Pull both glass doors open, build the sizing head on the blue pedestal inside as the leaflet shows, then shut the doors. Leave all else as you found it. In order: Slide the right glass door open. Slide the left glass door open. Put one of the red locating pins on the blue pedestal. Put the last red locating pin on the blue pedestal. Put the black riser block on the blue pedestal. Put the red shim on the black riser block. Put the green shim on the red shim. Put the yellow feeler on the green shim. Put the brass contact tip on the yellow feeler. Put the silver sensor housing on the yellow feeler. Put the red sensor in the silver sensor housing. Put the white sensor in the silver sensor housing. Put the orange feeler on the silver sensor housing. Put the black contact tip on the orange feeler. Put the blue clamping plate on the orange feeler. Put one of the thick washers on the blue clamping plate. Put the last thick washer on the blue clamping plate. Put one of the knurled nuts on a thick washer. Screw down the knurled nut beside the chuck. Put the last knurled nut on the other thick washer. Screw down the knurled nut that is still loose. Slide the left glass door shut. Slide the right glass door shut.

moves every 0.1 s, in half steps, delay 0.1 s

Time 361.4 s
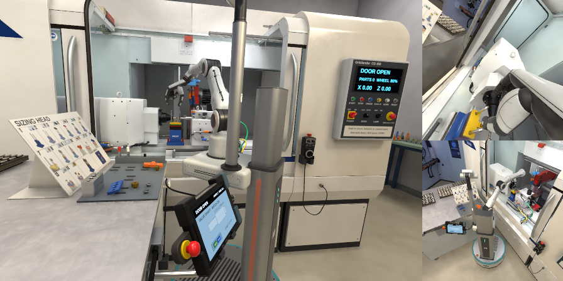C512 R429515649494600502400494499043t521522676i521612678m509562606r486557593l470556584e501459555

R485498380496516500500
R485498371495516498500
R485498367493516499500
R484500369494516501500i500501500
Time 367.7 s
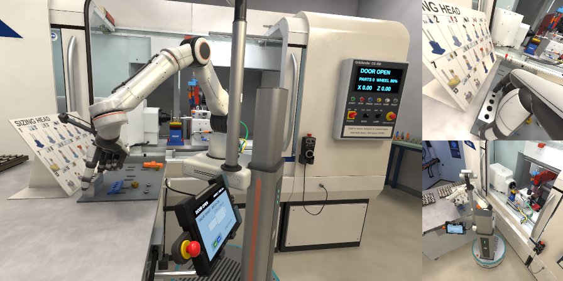C512 R399576423466594495486500599070t521504676i521628678m509562606r486557593l470556584e484460461

hold
Rt500504500i500499500
Rt500509500i500493500
Rt500513500i500489500
Rt500512500i500489500
Rt500499500i500489500
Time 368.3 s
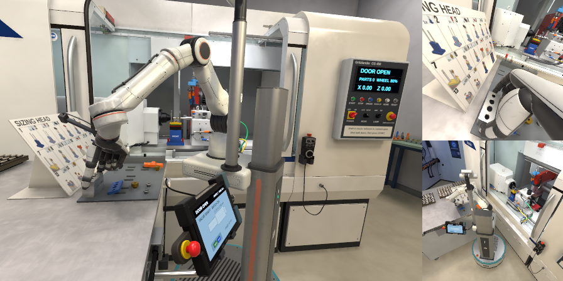C512 R399576423466594495486500599059t521511676i521621678m509562606r486557593l470556584e484460461

Rt501505500i501495500m500500499
Rt501518499i501485499m500500496r500501497l500500497
Rt502531497i502475497m500499495r500500496l501500496
Rt502533496i503472496m500500495r500500496l501501496
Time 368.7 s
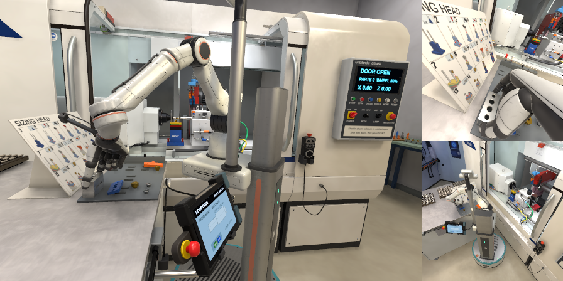C512 R399576423466594495486500599057t521512676i521618678m509562604r486557593l470556583e484460461

Rt502534496i503469496m500500495r500500496l501501496
Rm500500496r500501496
R501492502m500500496r500501496l500501497
R501484502m500500496r500501496l500501497
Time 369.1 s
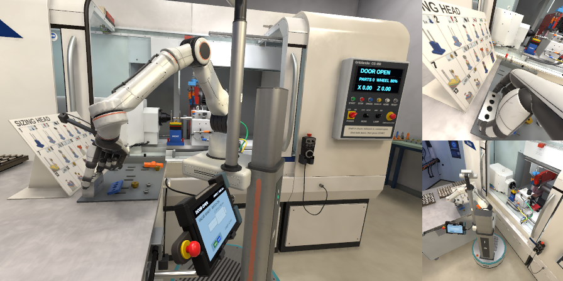C512 R399576423466594495486500599055t521513676i522618678m509562597r486557587l470557578e484460461

R501468502m500500496r500501496l500501497
R501456502m500500496r500501496l500501497
R504454503
R503458501m500501497r500502498l500501498
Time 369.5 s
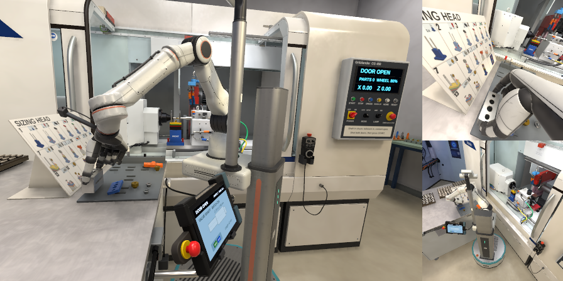C512 R399571423466594495486500599055t521513677i522618678m509562592r486558582l469559574e485458463

R501466502
R501474502
R502486504m500501499r499502499
hold
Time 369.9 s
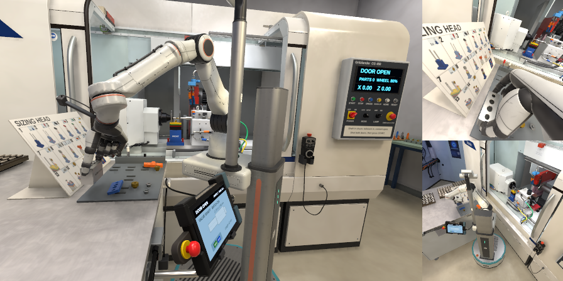C512 R399564423466594495486500599056t521513677i522618678m509563589r486560580l469560572e487456465

hold
hold
hold
R502476504
R504456507500502500500
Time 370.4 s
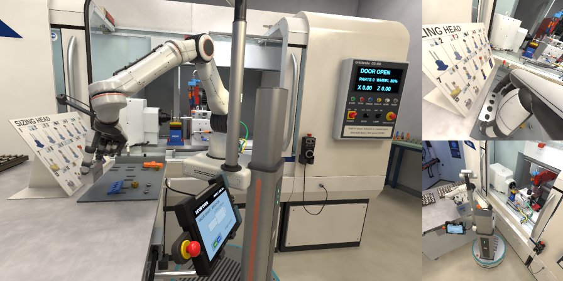C512 R399563423466594495486500599056t521513677i522618678m509564589r486561580l469560572e487456465

R507440528498508501500
R511438555500512500500
R519446587500518500500t504534496
R522456607500524500500
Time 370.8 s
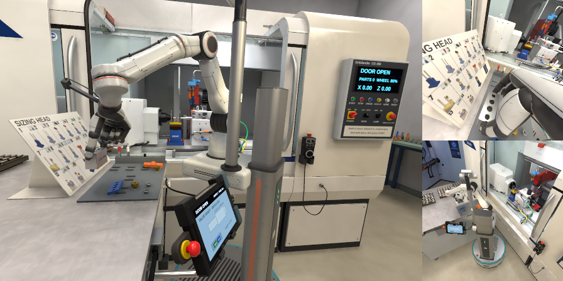C512 R400553429466594496491501600056t521513677i522618678m509564589r486561580l469560572e491451471

R524464620502528499500
R526466623502530499500
R527468625502530499500
R526468628502530499500
